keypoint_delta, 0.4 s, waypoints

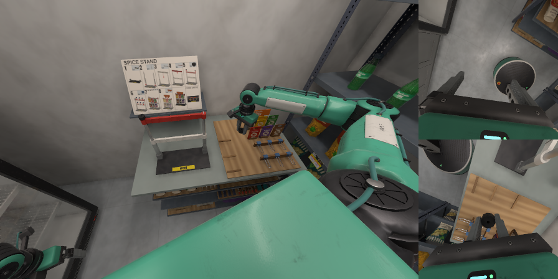R 169 515 515, 1 100 0, -66 0 75, 30. L -520 665 -6, 0 100 0, 90 0 43, 110. Base. Head -26 49. Camera 1653, 0 75 66, 100 0 0

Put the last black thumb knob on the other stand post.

R416418534485500530515500470 L500500500500500500500500500 E501500
